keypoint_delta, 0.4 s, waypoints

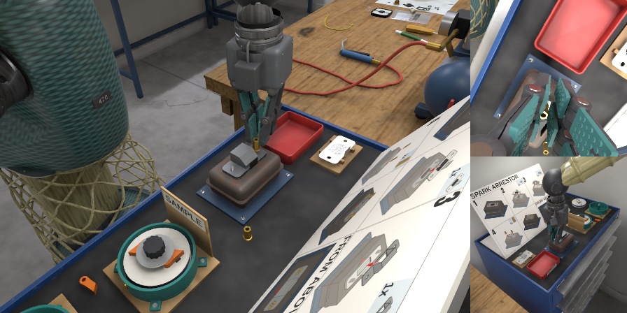R 23 345 452, 1 100 -1, 90 -2 -44, 9. Camera 438, -4 67 74, 100 5 0

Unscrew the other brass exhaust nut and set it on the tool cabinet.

R498500499507500497493500508
